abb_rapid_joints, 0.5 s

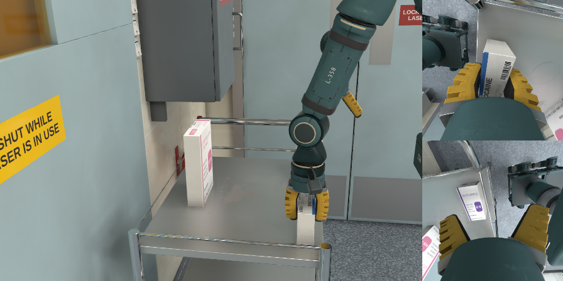R joints 11 17 14 134 -41 39 -53, 399 -189 165, 0 0 -100, -100 0 0, 86. L joints -20 43 -24 121 -13 20 104, 469 161 51, 0 0 -100, 100 0 0, 35. Torso joints 176. Camera 483 1037 541, 20 -92 -34, -98 -20 -4
T_ROB_R: MoveAbsJ [10.5,16.6,14.5,133.5,-40.5,39.0,-52.7], vmax, fine, tool0;
T_ROB_R: g_MoveTo 86.4;
T_ROB_L: MoveAbsJ [-20.2,42.6,-23.6,120.8,-13.1,20.4,104.4], vmax, fine, tool0;
T_ROB_L: g_MoveTo 34.5;
Set_torso [176.1];

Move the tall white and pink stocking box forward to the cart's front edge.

T_ROB_L: g_MoveTo 60.5;
